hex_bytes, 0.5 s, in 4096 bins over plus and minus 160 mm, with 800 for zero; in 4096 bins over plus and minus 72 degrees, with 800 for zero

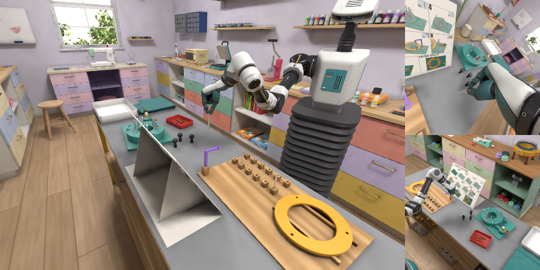R 32 286 772, -6 100 3, -92 -7 40, 0, tips 15 40 125, 16 55 126, 7 44 66, -10 42 59, -22 40 53. Base. Camera 504, 0 46 89, 100 -1 0

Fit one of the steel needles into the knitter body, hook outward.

801801801800800800FFF80080080080080080080080080080080080080080080074925B8B7
